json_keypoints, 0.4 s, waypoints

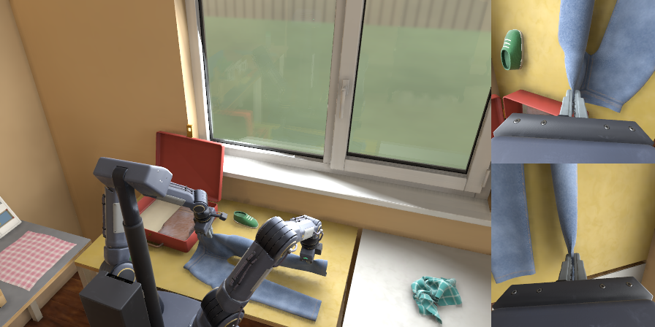R 452 -382 105, 28 1 -96, 96 4 28, 4. L 435 43 113, 27 0 -96, -96 -4 -27, 3. Base. Camera -674 -630 1245, 78 35 -52, 39 -92 -3
{"right": {"points": [419.2, -382.3, 220.4, 441.0, -382.0, 101.9, 463.8, -381.1, 108.4]}, "left": {"points": [402.1, 42.5, 228.2, 423.8, 42.5, 109.6, 446.2, 43.5, 116.0]}, "base": [0.0, 0.0, 0.000]}

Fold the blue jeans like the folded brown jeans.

{"right": {"points": [360.7, -384.4, 218.9, 392.7, -383.9, 102.8, 411.4, -383.2, 109.7]}, "left": {"points": [354.4, 40.9, 225.5, 386.4, 41.7, 109.4, 405.2, 42.5, 116.3]}, "base": [0.1, 0.0, 0.000]}
